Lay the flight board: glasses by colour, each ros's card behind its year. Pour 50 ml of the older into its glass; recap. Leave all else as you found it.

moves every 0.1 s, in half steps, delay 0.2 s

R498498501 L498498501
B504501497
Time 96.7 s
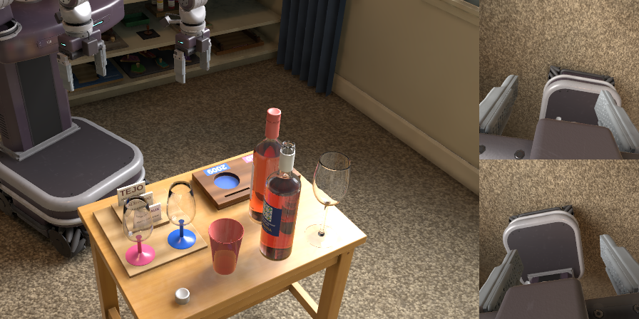C537 R414677562500600500439500421094e381560577 L479693607500600499440500420094e451577630

B513503489
L502500499 B525505479
B537507470
B547509462
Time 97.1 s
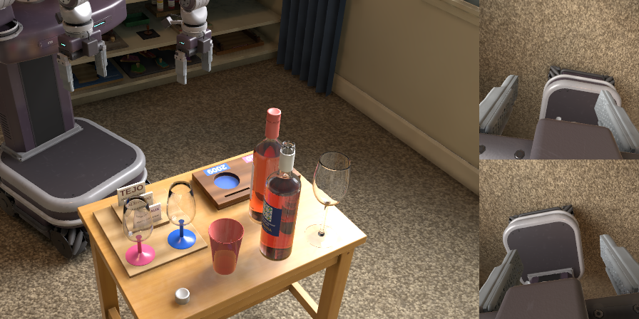C537 R415677560500600500437500422094e382560576 L481693603501600499438500422094e453577628

B554510456
B559510452
B561510450
B560510451
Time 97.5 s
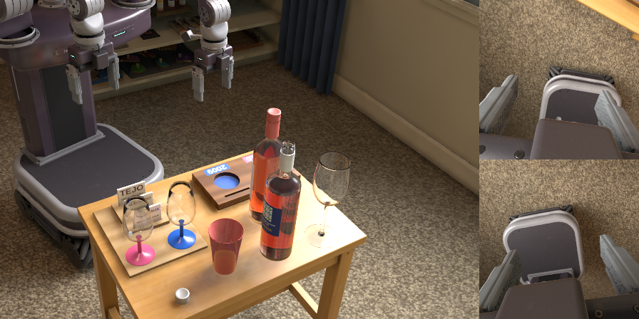C537 R426677542500600500427500432094e396560562 L498693575500600499427500431094e474577603

B556510454
B548509460
B540507467
B529505476
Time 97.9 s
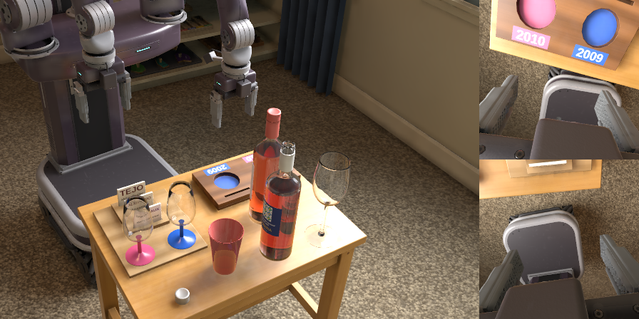C537 R434677524500600501419500441094e405560550 L509693548500600500419500441094e488577582

B516503487
hold
hold
hold
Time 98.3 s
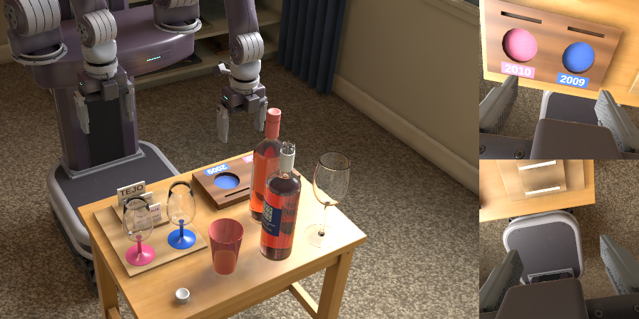C537 R437677515500600501415500447094e410560541 L513693534500600500416500446094e495577567

hold
hold
hold
hold
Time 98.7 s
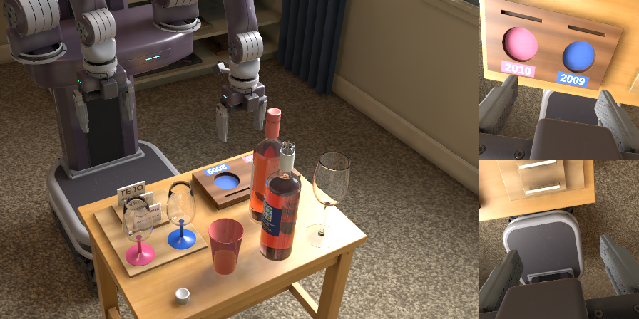C537 R436677516500600501416500446094e410560541 L513693535500600499416500446094e495577567

R507510482497500498496 L503498525
R515524458494498495492 L507496552
R523536436489496494500 L513496580
R529546418486496492500 L517496601
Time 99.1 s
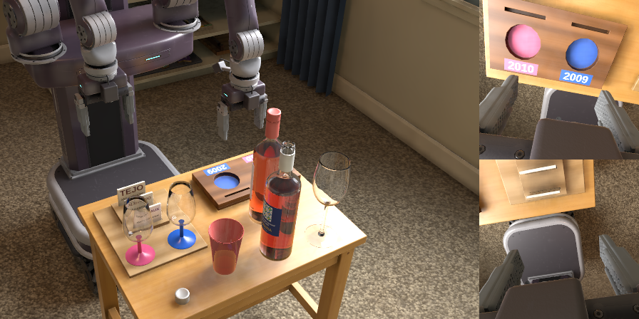C537 R438680511501600499416500446086e413563537 L514693540500600499416500446094e496575570

R534552407485496490500 L517496613
R535554402483496489500 L517494616
R532552405483496489500 L517494613
R529544416485496490500 L516496602
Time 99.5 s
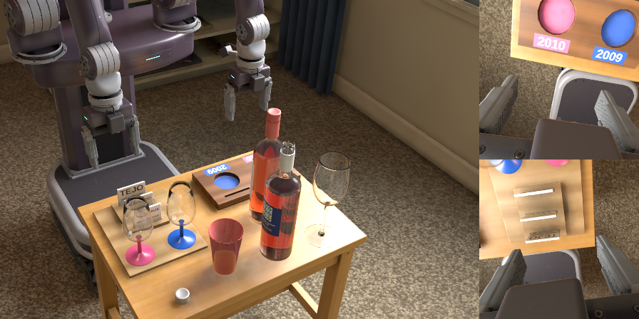C537 R444690494507599490417500444086e418570527 L517692561500600499416499446094e499571579

R522532438488498493500 L510496577
R512522459492498494500 L507496552
R506510479494498495500 L503498528
hold
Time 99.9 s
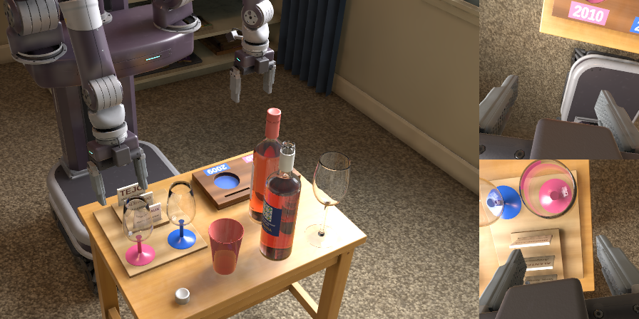C537 R450699478513598482419500442086e423581516 L521692580500600499416500446094e502568591

hold
R498498499
hold
hold
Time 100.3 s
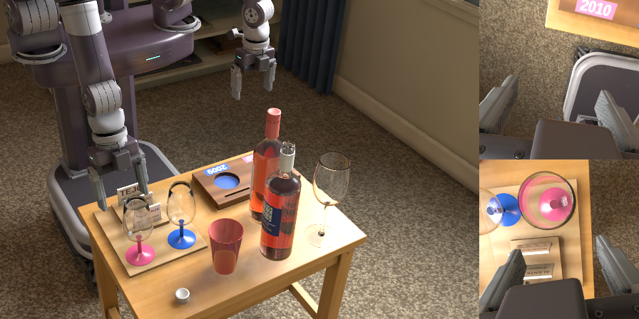C537 R451700476514597480419500441086e423583515 L521692582500600500416500446094e503568593

R499498502
hold
R498496503 L499496502
hold
R499498502
hold
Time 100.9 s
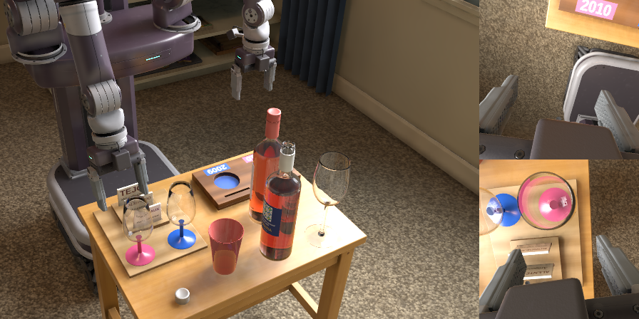C537 R450699476515597480419500441086e423582515 L521691582501600500416500446094e503568593

hold
R509508489
R517518475
R525524466
R527526463
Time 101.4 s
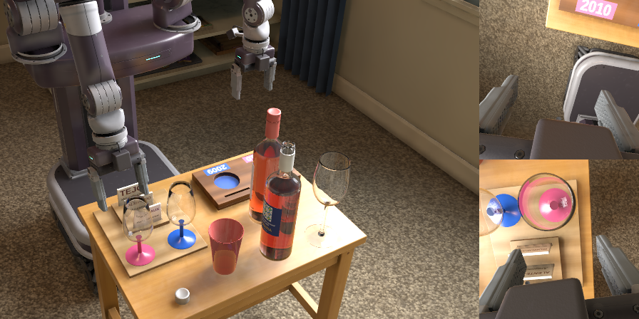C537 R452701475514597480419500441086e424585513 L521691582501600500416500446094e503568593

R525526466
R522526469500500500496
R517522475
R511518486
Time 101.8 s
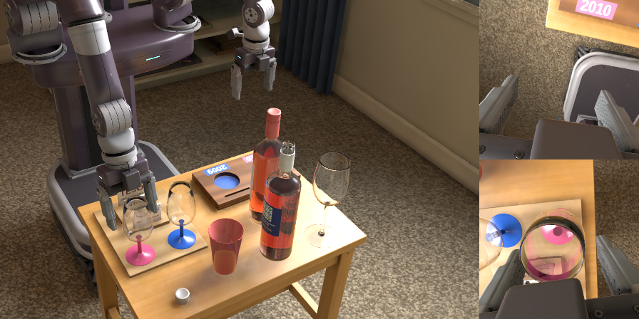C537 R457707468514597481419500441086e427592509 L521691582501600500416500446094e503568593

R505508494
hold
hold
R500498500498502499496
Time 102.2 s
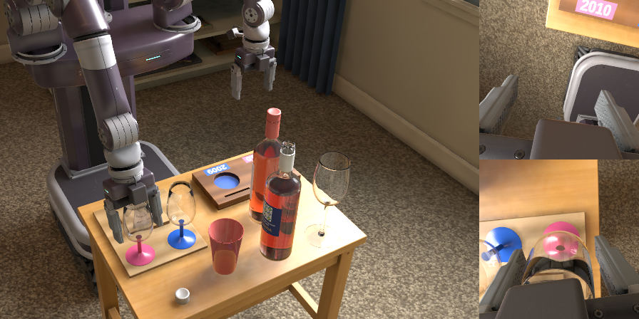C537 R460711464514597481419500441082e429597507 L521691582501600500416500446094e503568593

hold
R499498502500500500500
hold
hold
hold
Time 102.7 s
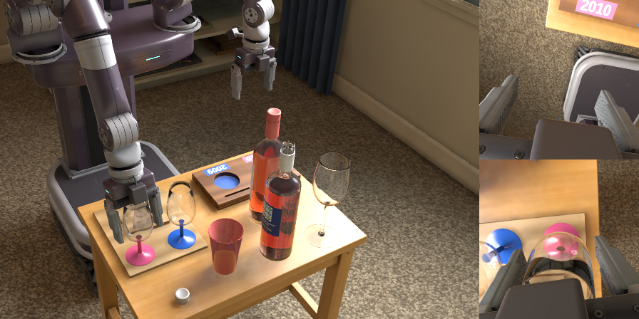C537 R460711464514597480419500442082e429597507 L521691582501600500416500446094e503568593

R498498499500500500496
hold
R499498502500500500496
hold
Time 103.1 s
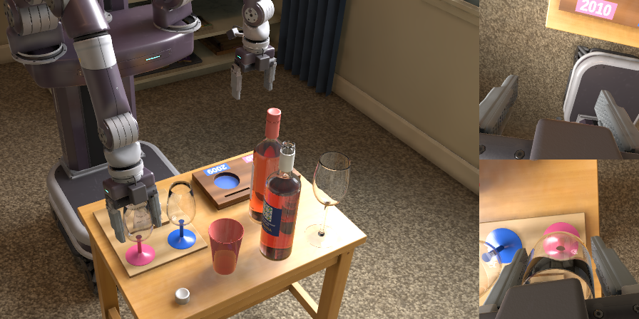C537 R460711464514597480419500442074e429597507 L521691582501600500416500446094e503568593

R500498500500500500496
hold
R499500502500500500496
hold
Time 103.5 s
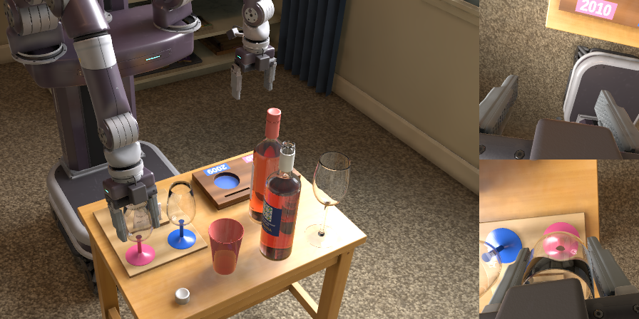C537 R460711464514597481419500442066e429597507 L521691582501600500416500446094e503568593

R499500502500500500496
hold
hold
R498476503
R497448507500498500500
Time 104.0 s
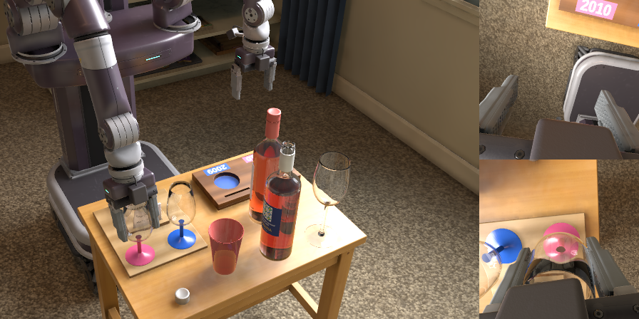C537 R460711464514597480419500442065e429597507 L521691582501600500416500446094e503568593

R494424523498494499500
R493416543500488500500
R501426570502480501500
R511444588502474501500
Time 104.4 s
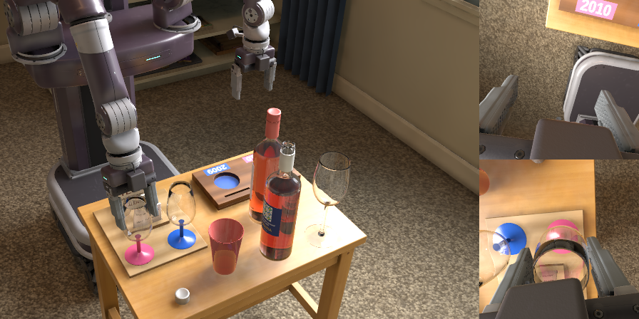C537 R459701466515597480420500440065e427589511 L521691582500600500416500446094e503568593

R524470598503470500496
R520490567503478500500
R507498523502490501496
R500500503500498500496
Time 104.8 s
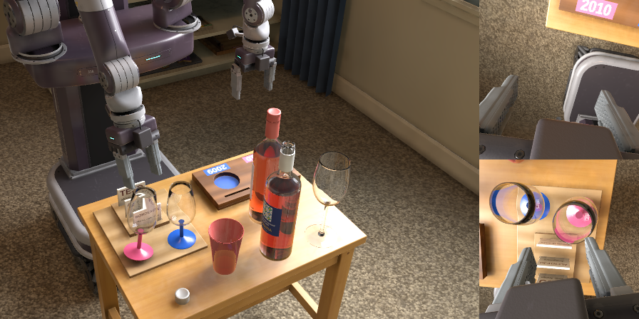C537 R462689484518597483432500426059e425576523 L521691582500600500416500446094e503568593

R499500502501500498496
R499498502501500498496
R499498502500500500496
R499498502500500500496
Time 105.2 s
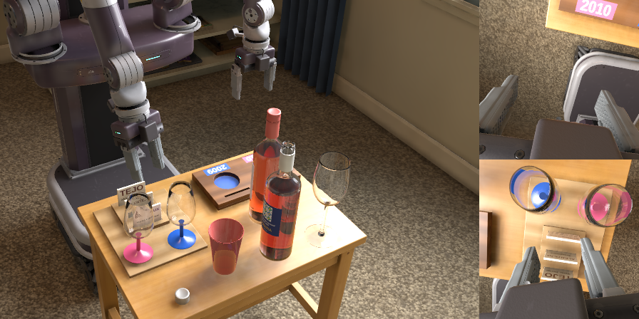C537 R463689487519597484435500424048e425576524 L521691582500600500416500446094e503568593

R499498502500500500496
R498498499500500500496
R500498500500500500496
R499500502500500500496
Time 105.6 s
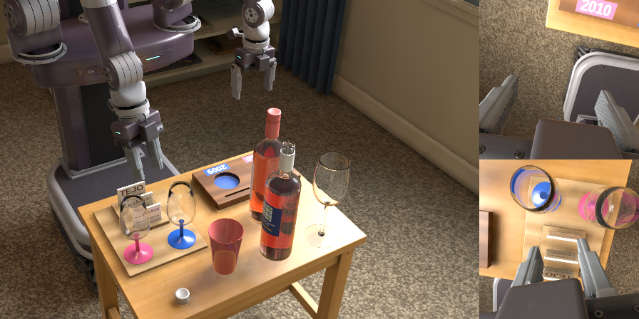C537 R463689487519597484435500424040e425576524 L521691582500600500416500446094e503568593

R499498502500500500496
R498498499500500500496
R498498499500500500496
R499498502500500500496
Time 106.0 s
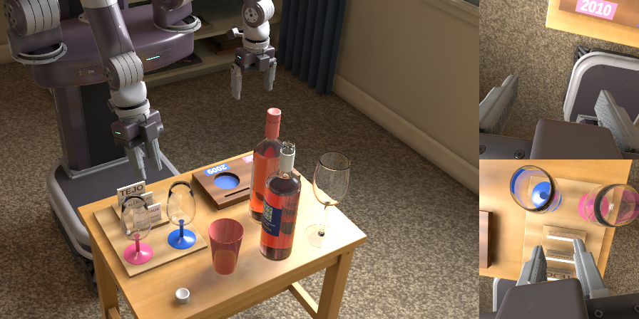C537 R463689487518597484435500424035e425576524 L521691582500600500416500446094e503568593

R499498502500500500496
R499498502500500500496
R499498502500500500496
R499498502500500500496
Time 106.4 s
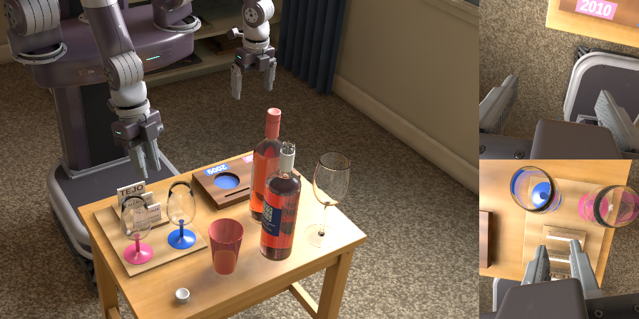C537 R463689487518597484435500424024e425576524 L521691582500600500416500446094e503568593

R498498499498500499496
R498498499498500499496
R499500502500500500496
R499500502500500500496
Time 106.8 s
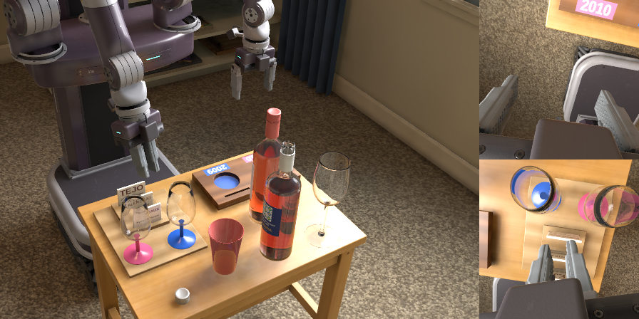C537 R463689487518597484436500424019e425576524 L521691582500600500416500446094e503568593

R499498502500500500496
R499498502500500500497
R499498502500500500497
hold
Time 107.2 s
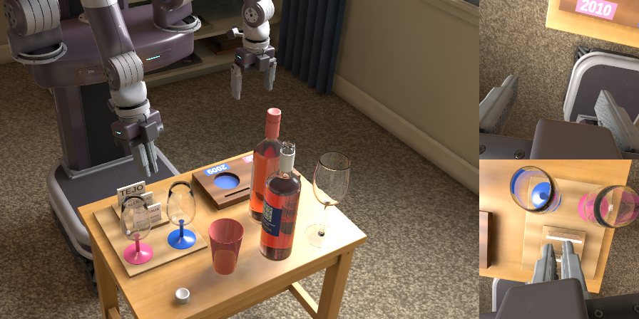C537 R463689487518597484436500424009e425576524 L521691582500600500416500446094e503568593

R493498499501504498540
R483496496501510498540
R472500490500516500540
R464512481500524500540
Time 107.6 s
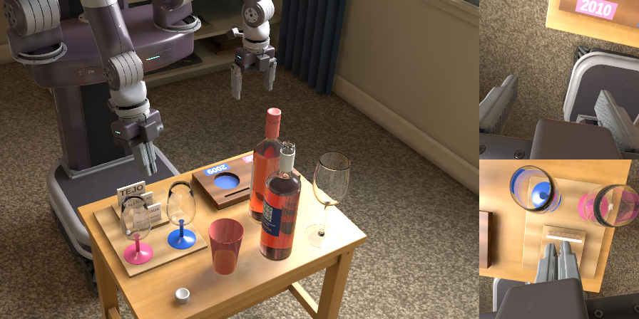C537 R462689487518597484435500424011e425575524 L521691582500600500416500446094e503568593

R460526470500526500540
R459540465499522502500
R465544467497514500500
R476534476498508499500
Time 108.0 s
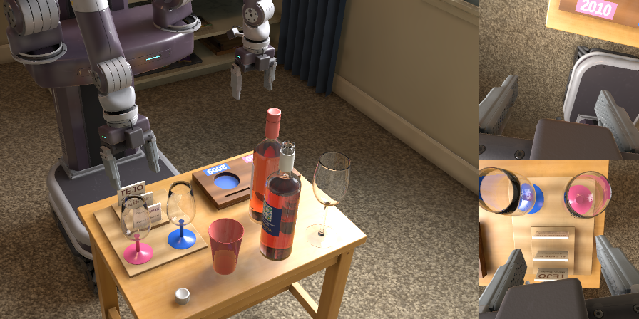C537 R455692483516597482423501436085e423577521 L521691582500600500416500446094e503568593

R486520486
R494508495
hold
hold
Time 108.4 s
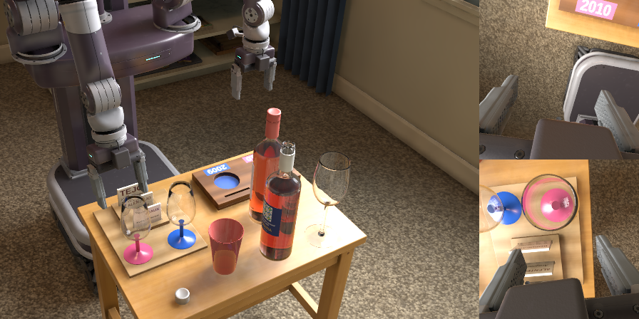C537 R450700477514597480419500442085e423583515 L521691582501600500416500446094e503568593

R507508488
R517518475
R523524468
R525526466
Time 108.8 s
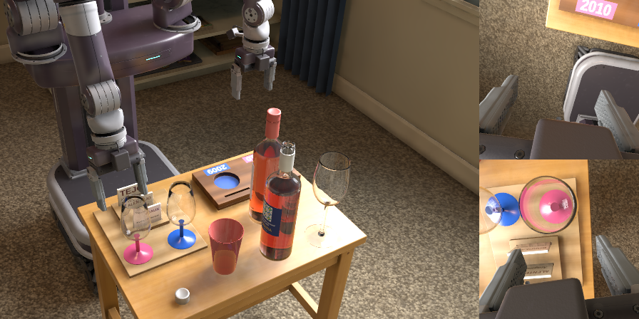C537 R451701475514597480419500442085e424585513 L521691582501600500416500446094e503568593

R522526466
R519524469500500500497
R515522478
R511516486
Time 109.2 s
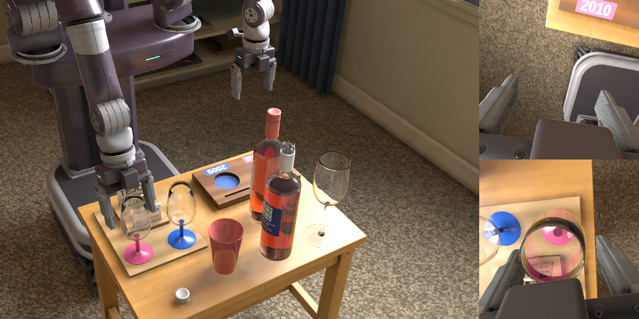C537 R456707468514597480419500442085e427592509 L521691582501600500416500446094e503568593

R505508494
hold
hold
R499498502498500499496
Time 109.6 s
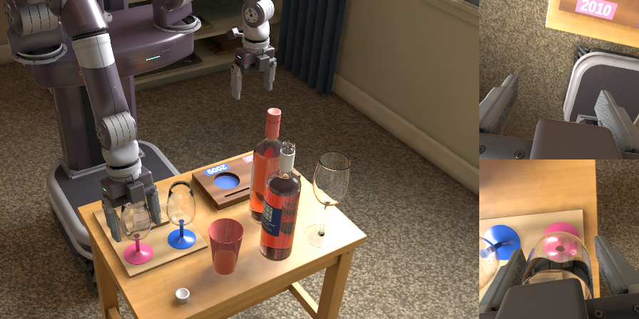C537 R459711465514597481419500442082e428597507 L521691582501600500416500446094e503568593

hold
R500498500500500500496
hold
R499500502500500500496
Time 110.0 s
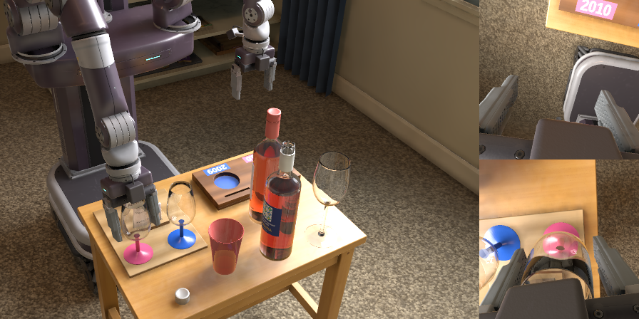C537 R459711465514597480419500442078e428596507 L521691582501600500416500446094e503568593

hold
R497498500500500500496
hold
R500498500500500500496
